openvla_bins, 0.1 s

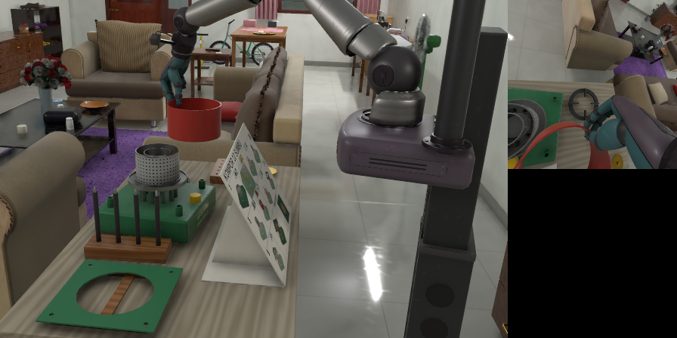R -226 -196 1561, 22 97 9, -68 9 73, 0, tips 15 40 124, 24 52 125, 5 53 125, -10 42 56, -22 42 51. Base. Camera 666, 3 -94 -35

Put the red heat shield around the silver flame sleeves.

120 127 112 127 142 133 0 128 128 128 128 128 128 128 128 128 128 128 128 128 128 128 128 128 128
